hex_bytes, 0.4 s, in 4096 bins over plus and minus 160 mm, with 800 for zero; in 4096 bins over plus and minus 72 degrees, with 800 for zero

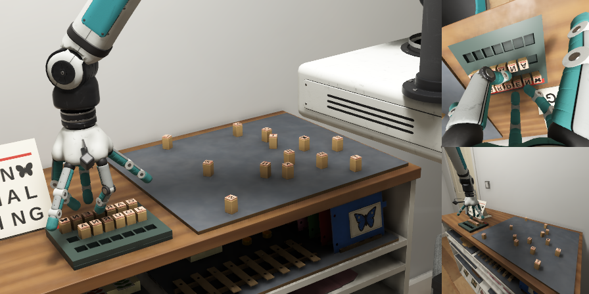R -259 527 1105, 0 100 0, -79 0 62, 33, tips 0 -25 147, 112 -36 130, 14 20 146, -14 20 146, -113 -36 129. Base. Camera 1444, -2 36 93, 100 4 0

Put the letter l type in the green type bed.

2E0A9176A7E97CC9FEC9480080080080D8027F3800800800800800800800800800800800800
